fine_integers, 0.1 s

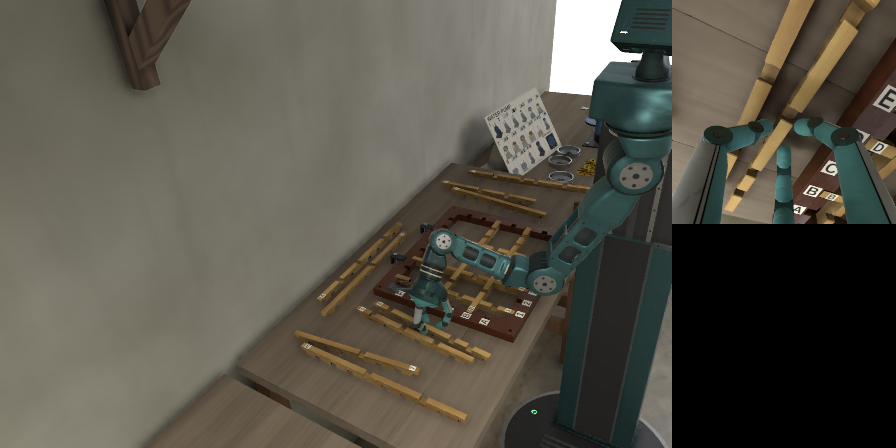R 280 -393 27, 0 0 -100, -99 12 0, 32, tips 0 -24 152, 20 12 153, -22 12 152. Base. Camera 1278 163 1072, -65 -55 -52, -58 81 -12
27980,-39299,2680,-20807,23525,44,3157,0,-2423,15221,2004,1157,15269,-2156,1245,15241,0,0,0

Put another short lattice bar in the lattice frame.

27901,-39297,2377,-20809,23540,3,2331,0,-2023,15221,1504,857,15269,-1756,1045,15241,-17,0,4
